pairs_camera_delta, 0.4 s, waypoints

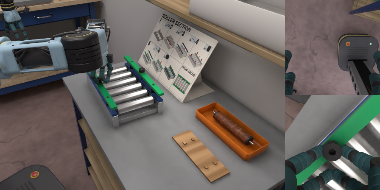R -164 -63 1028, 0 81 59, 32 -56 76, 18, tips 19 -17 131, 19 17 131, -19 5 127, -19 -5 126. L -613 -286 1215, 0 81 59, 71 42 -57, 112, tips 19 66 131, 19 -66 131, -19 -66 131, -19 66 131. Base. Camera 1482, 0 -81 -59

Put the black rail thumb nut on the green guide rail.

R: position x=-16 y=+7 z=-9 rotation rx=+0.3 ry=+53.0 rz=+38.8 grip=-15 thumb thumb_x=+0 thumb_y=+21 thumb_z=-9 index index_x=+0 index_y=-33 index_z=-18 middle middle_x=+0 middle_y=-17 middle_z=-10 ring ring_x=+0 ring_y=+17 ring_z=-10 | L: position x=+0 y=+0 z=+0 | base forward=+0 left=+0 turn_left=+0.0
